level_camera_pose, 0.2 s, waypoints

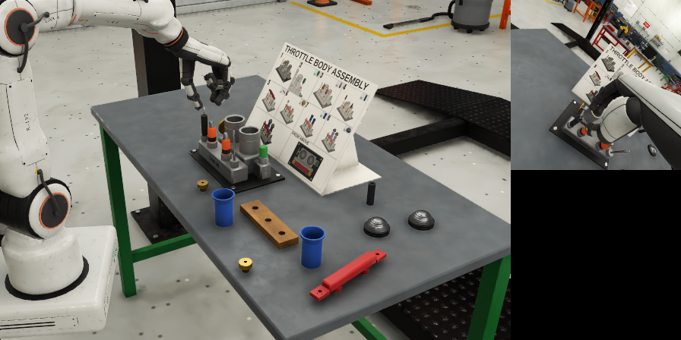R -129 585 1471, 5 100 3, 82 -5 58, 32, tips 21 40 176, 34 93 178, 9 93 178, -14 57 94, -30 55 84. Base. Camera 764, 0 48 88, 100 0 0
R468646618505600503582495558032t500500500i500500500m500500500r500500500l500500500 B500500500

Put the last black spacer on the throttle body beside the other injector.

R477643609505600502583495555032
